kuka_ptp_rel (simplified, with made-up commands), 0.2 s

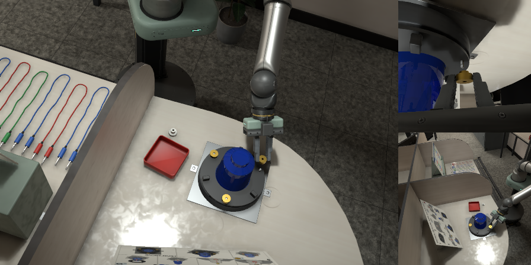R joints -59 68 -67 92 96 28 -39, 736 163 90, 70 -7 -71, 11 99 0, 25. Torso joints 439. Base. Camera 1218 -300 1169, -47 23 -85, 25 96 12

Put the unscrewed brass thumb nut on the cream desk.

PTP_REL {A1 -4.90, A2 -0.34, A3 0.23, A4 5.56, A5 1.88, A6 -2.68, A7 0.70}
GRIP(0.0)
SET_torso({t1 -1.2})
